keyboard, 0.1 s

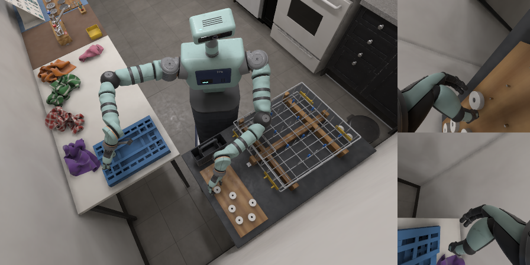R -534 1000 358, -32 94 11, -32 0 -95, 45, tips 13 10 105, 20 68 105, 6 68 105. L -17 1196 259, 24 94 -24, 70 0 72, 45, tips 13 -11 105, 20 -68 105, 5 -68 105. Base. Camera 2101, -9 89 44, 100 10 0

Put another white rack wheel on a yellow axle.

L> f6
